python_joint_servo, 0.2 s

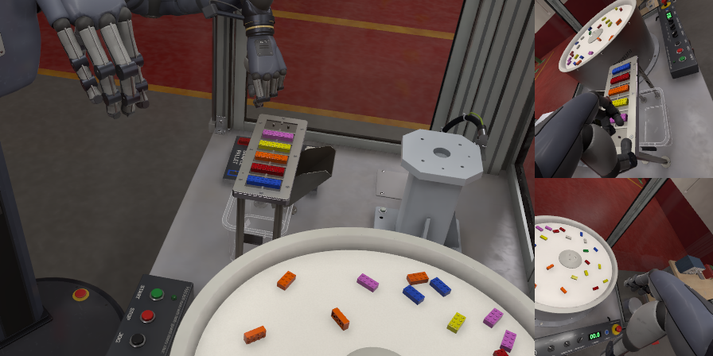R joints 118 10 -80 65 -102 94 -126, 610 -10 1381, 0 0 -100, 100 0 0, 96, tips 15 -12 123, 21 106 124, 4 106 125, -13 107 122, -28 104 102. L joints -40 49 56 116 89 -79 -35, 320 484 1019, -1 -3 -100, -88 47 -1, 11, tips 18 -29 106, 18 -65 108, 6 -44 74, -10 -40 66, -22 -39 59. Torso joints 783. Base. Camera 1146 -297 1721, -55 56 -62, 68 73 6
right.servo_j([2.062, 0.177, -1.391, 1.136, -1.773, 1.642, -2.204])
right.gripper.move(0.096)
right.move_thumb(0.015, -0.012, 0.123)
right.move_index(0.021, 0.106, 0.124)
right.move_middle(0.004, 0.106, 0.125)
right.move_ring(-0.013, 0.107, 0.122)
right.move_little(-0.028, 0.104, 0.102)
left.servo_j([-0.705, 0.859, 0.976, 2.022, 1.547, -1.379, -0.613])
left.gripper.move(0.011)
left.move_thumb(0.018, -0.029, 0.106)
left.move_index(0.018, -0.065, 0.108)
left.move_middle(0.006, -0.044, 0.074)
left.move_ring(-0.010, -0.040, 0.066)
left.move_little(-0.022, -0.039, 0.059)
torso.move(0.783)
base.move(0.000, 0.000, 0.000)

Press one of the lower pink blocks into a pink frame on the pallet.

right.servo_j([2.062, 0.178, -1.391, 1.138, -1.773, 1.643, -2.203])
left.servo_j([-0.624, 0.953, 0.883, 1.942, 1.636, -1.370, -0.717])
left.gripper.move(0.010)
left.move_thumb(0.018, -0.028, 0.107)
left.move_little(-0.021, -0.039, 0.059)
